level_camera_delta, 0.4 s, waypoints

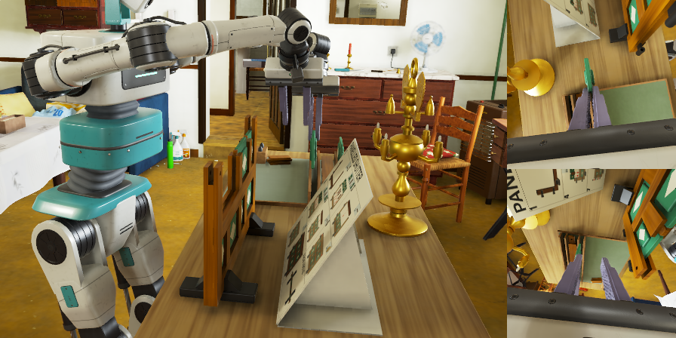R 110 258 1290, 10 86 50, -99 3 14, 38. L 176 337 1443, -1 94 -35, -99 4 13, 7. Base. Camera 546, 1 29 96, 100 -3 0

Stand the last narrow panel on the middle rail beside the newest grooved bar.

R511514518504500498500 L461483443499501499493 B500500500
